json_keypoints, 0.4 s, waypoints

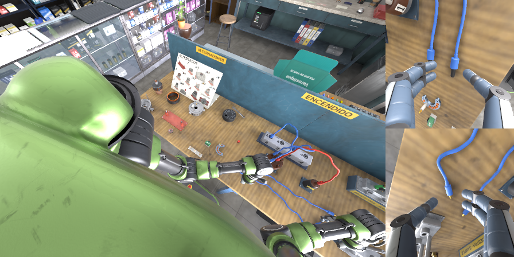R 400 -584 72, 18 -6 -98, 78 61 11, 44, tips 0 -31 146, 12 30 147, -12 30 147. L 392 -129 73, 36 2 -93, -93 -13 -35, 48, tips 0 33 145, 12 -32 146, -12 -32 146. Base. Camera 85 37 887, 38 29 -88, 61 -79 0
{"right": {"points": [378.0, -577.0, 189.5, 375.0, -603.7, 68.3, 424.7, -564.6, 75.1], "thumb": [0.0, -30.9, 145.5], "index": [11.5, 30.0, 146.7], "middle": [-11.5, 29.7, 146.8]}, "left": {"points": [349.6, -130.8, 184.8, 360.7, -133.2, 60.6, 423.8, -124.4, 84.8], "thumb": [0.0, 33.2, 145.4], "index": [11.5, -31.8, 146.1], "middle": [-11.5, -32.4, 146.4]}, "base": [0.0, 0.0, 0.000]}

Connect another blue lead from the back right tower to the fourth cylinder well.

{"right": {"points": [396.8, -581.4, 177.2, 377.1, -607.1, 57.3, 422.7, -562.3, 57.3], "thumb": [0.0, -31.1, 145.5], "index": [11.5, 29.6, 147.0], "middle": [-11.5, 30.2, 147.1]}, "left": {"points": [349.0, -136.6, 171.8, 359.1, -134.3, 47.4, 422.7, -128.5, 71.5], "index": [11.5, -31.9, 146.1], "middle": [-11.5, -32.5, 146.3]}, "base": [0.0, 0.1, 0.000]}
